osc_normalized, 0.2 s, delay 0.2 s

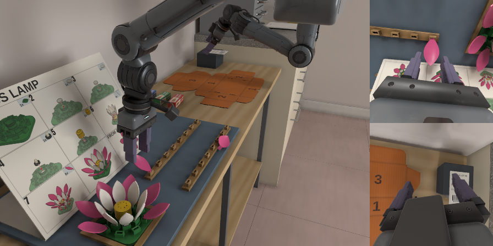R 494 -309 133, 60 -11 -79, 27 -90 33, 94. L 272 583 80, 8 0 -100, 0 100 0, 46. Base. Camera -158 1121 512, 43 -78 -46, -88 -48 0

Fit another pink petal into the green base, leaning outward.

[0.000, 0.000, 0.000, 0.000, 0.000, 0.000, -1.00, 0.000, 0.000, 0.000, 0.000, -0.005, 0.007, 0.02, 0.000, 0.000, 0.000]
